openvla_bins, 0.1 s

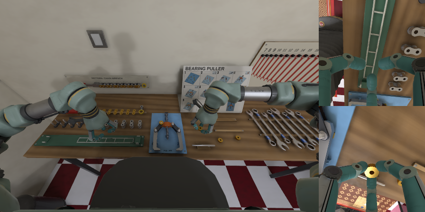R 217 116 564, 0 69 73, 100 5 -5, 18, tips 0 -17 146, 15 8 146, -16 9 146. L -262 130 519, 0 69 73, -62 -57 54, 24, tips 0 20 133, 17 -10 133, -17 -10 133. Base. Head 0 46. Camera 567, 0 -69 -73

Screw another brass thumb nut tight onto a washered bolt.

117 128 129 128 108 106 6 128 128 128 128 128 128 128 128 128 128 128 128 128 128 128 43 128 128 128 128 128 128 128 128 128 128 128 128 128 128
